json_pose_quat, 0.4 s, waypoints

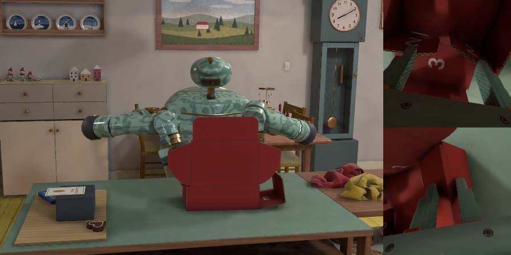R 584 -153 88, 45 30 -84, -5 -93 -36, 24. L 571 71 91, 0 -1 -100, -100 3 0, 76. Base. Camera 2117 -384 545, -97 16 -18, 16 99 1
{"right": {"position": [0.584, -0.153, 0.088], "rotation": [0.173, -0.957, 0.065, -0.223], "gripper": 0.024}, "left": {"position": [0.571, 0.071, 0.091], "rotation": [0.004, 0.695, -0.719, 0.002], "gripper": 0.076}, "base": [0.000, 0.000, 0.000]}

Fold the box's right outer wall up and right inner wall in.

{"right": {"position": [0.586, -0.146, 0.073], "rotation": [0.027, -0.974, 0.034, -0.221]}, "left": {"position": [0.571, 0.072, 0.079], "rotation": [0.004, 0.696, -0.718, 0.003]}}
